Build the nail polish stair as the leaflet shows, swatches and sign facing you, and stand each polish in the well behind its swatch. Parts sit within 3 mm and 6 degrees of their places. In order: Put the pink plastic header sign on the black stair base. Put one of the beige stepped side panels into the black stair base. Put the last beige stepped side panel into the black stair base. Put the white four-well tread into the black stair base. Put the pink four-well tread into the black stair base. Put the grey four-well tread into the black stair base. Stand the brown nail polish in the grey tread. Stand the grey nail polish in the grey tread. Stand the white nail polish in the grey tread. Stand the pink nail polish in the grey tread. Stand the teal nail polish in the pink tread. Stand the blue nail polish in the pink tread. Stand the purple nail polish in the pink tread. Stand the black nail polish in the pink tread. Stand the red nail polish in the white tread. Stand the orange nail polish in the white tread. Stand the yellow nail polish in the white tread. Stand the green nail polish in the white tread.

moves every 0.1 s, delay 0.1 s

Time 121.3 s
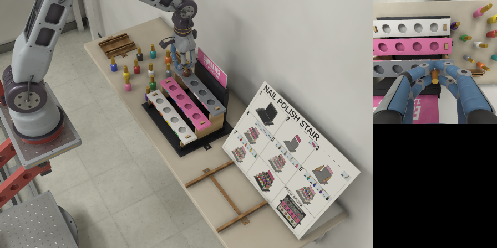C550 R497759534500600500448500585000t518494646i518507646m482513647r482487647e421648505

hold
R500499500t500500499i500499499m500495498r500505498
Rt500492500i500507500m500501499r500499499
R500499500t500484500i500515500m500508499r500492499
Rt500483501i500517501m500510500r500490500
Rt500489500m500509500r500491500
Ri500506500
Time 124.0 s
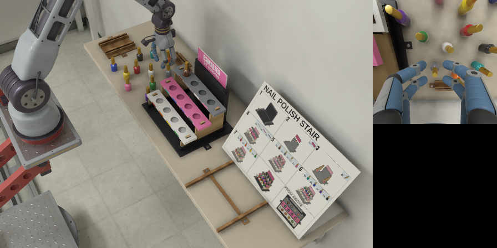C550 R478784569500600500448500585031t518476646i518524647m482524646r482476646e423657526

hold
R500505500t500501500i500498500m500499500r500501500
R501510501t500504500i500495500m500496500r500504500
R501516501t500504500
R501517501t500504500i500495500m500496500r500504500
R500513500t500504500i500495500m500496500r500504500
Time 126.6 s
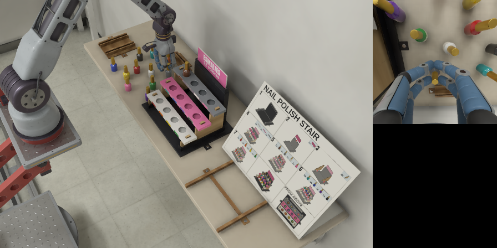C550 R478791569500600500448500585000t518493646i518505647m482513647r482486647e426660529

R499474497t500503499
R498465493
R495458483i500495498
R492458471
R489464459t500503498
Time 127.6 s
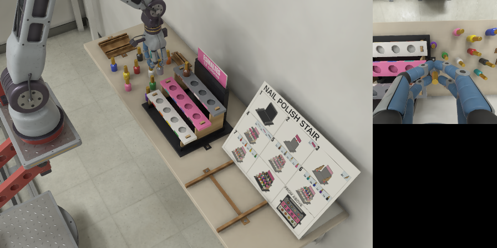C550 R471761538500600501448499585000t518492646i518505647m482513647r482486647e404640503

R530475466
R542475476
R550477484i500496498
R551479487
R550488489
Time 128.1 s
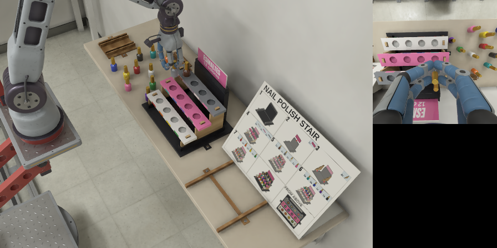C550 R491749525499600500448499585000t518492646i518505646m482513647r482486647e411642499

R545498490
R530510493
R514517496
R504514499
R501508500
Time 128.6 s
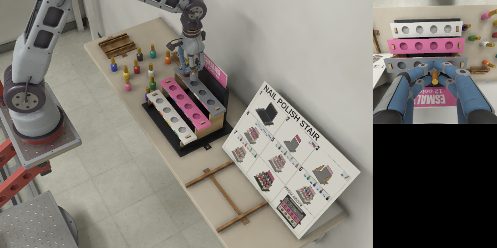C550 R504753522499600500448499585000t518492646i518505646m482513647r482486647e422648500

hold
hold
hold
R500503500
R500506499
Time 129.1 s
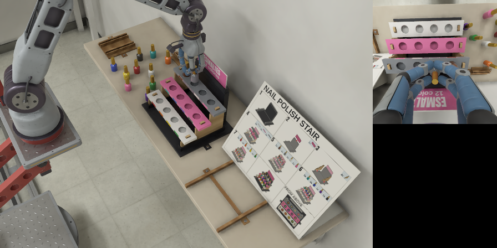C550 R504753522500600500448500585000t518492646i518505646m482513647r482486647e422648500

R500509499
R500510499
R500511500
R500509500
R500506500i500497498
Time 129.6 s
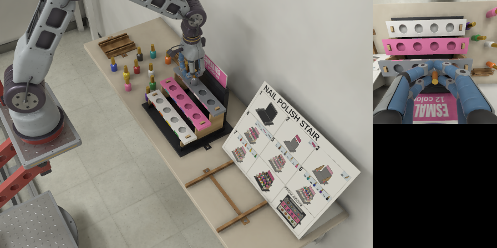C550 R504758522500600500448500585000t518492646i518505646m482513647r482486647e424649500

R500503500
Rt500502499
R500501500
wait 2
Rt500500499i500499499m500495498r500505498
R500500500t500493500i500508500m500502499r500499499
Rt500485501i500518501m500508500r500492500
Rt500484501i500520501m500510500r500490500
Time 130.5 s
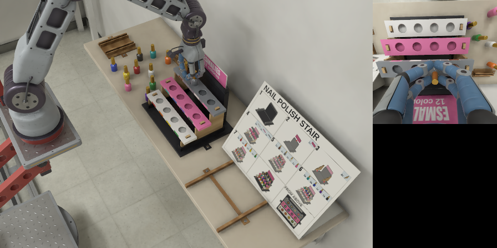C550 R504759522500600500448500585004t518488646i518508646m482514646r482485646e424649500

Rm500509500r500491500
Rt500496500i500506500m500505500r500495500
hold
R500497500
R500491500t500501500
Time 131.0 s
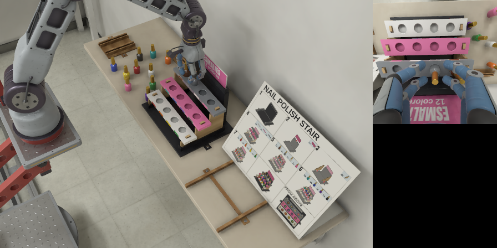C550 R504759522500600500448500585035t518475647i518525647m482524647r482476646e424649500

R496483502
R490476505500499500500i500499500
R478481511500498500500t500501500
R464496518500497500500
R454512523500496500500
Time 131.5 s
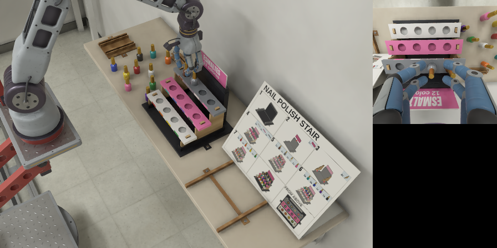C550 R498751525500600500446500584033t518476647i518524647m482524647r482476646e416645500

R451520525500496500500
R454523527500496500500
R457524530500496500500
R462525534500496501500
R467525539500496501500
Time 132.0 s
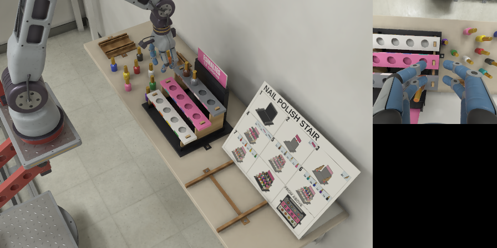C550 R475761539501600500441501581032t518476647i518524647m482524647r482476646e407642505

R473526543500497500500
R478526546501497500500
R482527545501496500500
R484529542501496500500
R488528532500497500500
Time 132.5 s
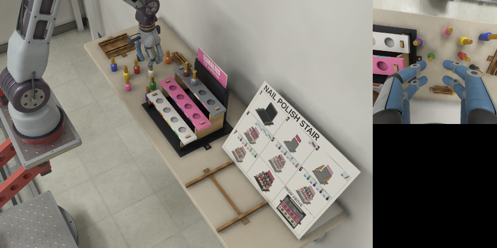C550 R464774561500600499436501576032t518476647i518524647m482524647r482476646e410647519

R493526519
R497519508
R499511502
hold
hold
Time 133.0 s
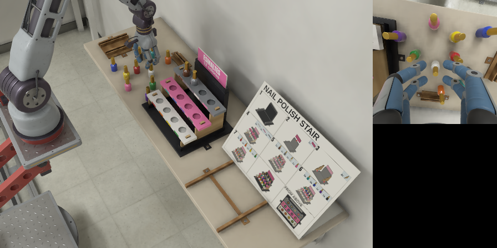C550 R461784568500600499434501575032t518476647i518524647m482524647r482476646e414651525

R500500500
hold
hold
R500505500t500504500i500496500m500497500r500503500
R500510500t500505500i500495500m500495500r500505500
R500516501t500505500i500495500
